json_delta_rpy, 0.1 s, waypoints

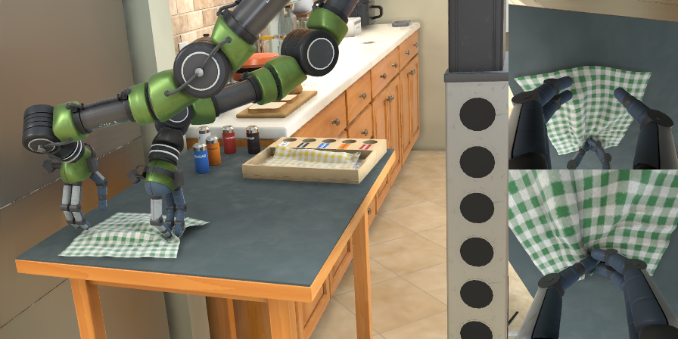R 477 277 18, 0 1 -100, -4 -100 -1, 0, tips 0 -5 142, 12 6 145, -12 7 144. L 661 277 48, -1 -13 -99, -4 -99 13, 60, tips 0 39 145, 12 -38 147, -12 -38 147. Base. Camera -188 1393 525, 37 -88 -29, -93 -36 -9

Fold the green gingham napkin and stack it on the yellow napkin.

{"right": {"position": {"x": -1.1, "y": -0.5, "z": 10.1}, "rotation": {"roll": 3.4, "pitch": 0.0, "yaw": 0.0}, "thumb": {"thumb_x": 0.0, "thumb_y": 8.7, "thumb_z": -4.9}, "index": {"index_x": 0.0, "index_y": -8.4, "index_z": -3.1}, "middle": {"middle_x": 0.0, "middle_y": -6.3, "middle_z": -3.2}}, "left": {"position": {"x": -0.1, "y": -0.5, "z": -0.1}, "thumb": {"thumb_x": 0.0, "thumb_y": 0.3, "thumb_z": 0.0}, "index": {"index_x": 0.0, "index_y": -0.2, "index_z": 0.0}, "middle": {"middle_x": 0.0, "middle_y": -0.3, "middle_z": 0.0}}, "base": {"forward": -0.1, "left": 0.1, "turn_left": 0.0}}
